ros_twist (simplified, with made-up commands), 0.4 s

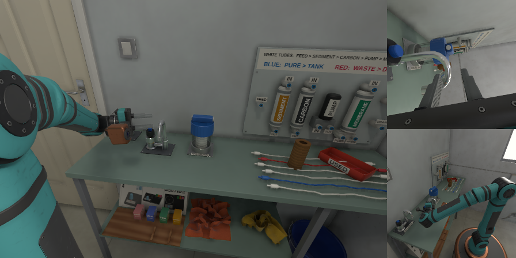R 580 -84 179, 20 -98 -2, 6 -1 100, 36. Camera -101 -229 501, 88 -6 -47, -5 -100 3

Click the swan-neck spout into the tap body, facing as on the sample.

twist: {linear: {x: -0.012, y: 0.066, z: 0.049}, angular: {x: 0.00, y: 0.00, z: 0.00}}
gripper: {position: 0.036}
